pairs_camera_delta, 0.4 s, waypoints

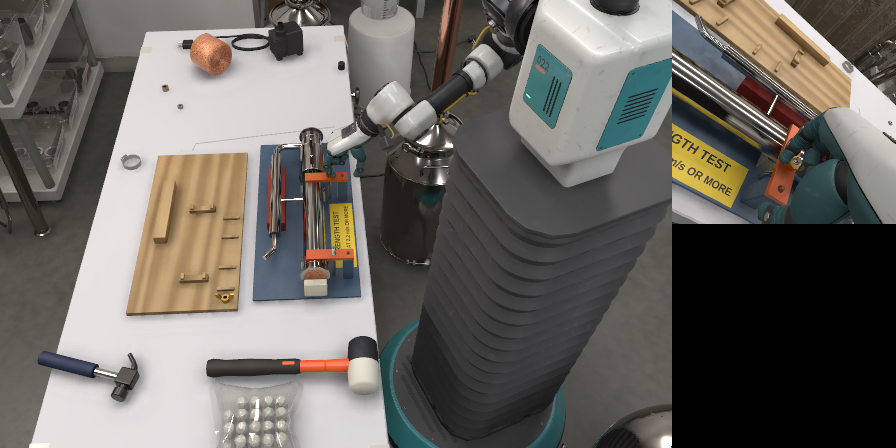R 17 -122 1451, 0 65 76, -100 3 -3, 27, tips 15 15 124, 15 71 124, 6 43 74, -10 40 66, -22 39 60. Base. Camera 1870, 0 -66 -76

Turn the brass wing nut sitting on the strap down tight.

position x=-18 y=-16 z=+16 rotation rx=+0.1 ry=+0.3 rz=-0.5 grip=+3 thumb thumb_x=+0 thumb_y=+0 thumb_z=+0 index index_x=+0 index_y=+7 index_z=+1 middle middle_x=+0 middle_y=+0 middle_z=+0 ring ring_x=+0 ring_y=+0 ring_z=+0 little little_x=+1 little_y=+0 little_z=-1 | base forward=+0 left=+0 turn_left=+0.0
